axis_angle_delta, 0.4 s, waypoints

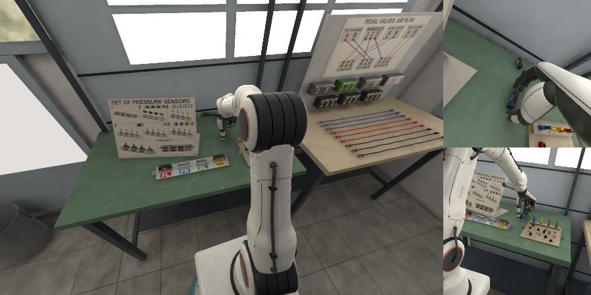R 725 -97 896, 1 0 -100, 95 -32 1, 69, tips 21 22 177, 34 112 178, 9 112 178, -14 57 94, -30 56 84. Base. Camera 20 132 1492, 68 -21 -70, -30 -95 0

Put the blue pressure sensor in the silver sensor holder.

position: 0.0 0.0 0.0; gripper: 5.6; thumb: 0.0 0.7 0.0; index: 0.0 -0.6 0.0; middle: 0.0 -0.5 0.0; ring: 0.0 0.0 0.0; little: 0.0 0.0 0.0
base: 0.0 0.0 0.0
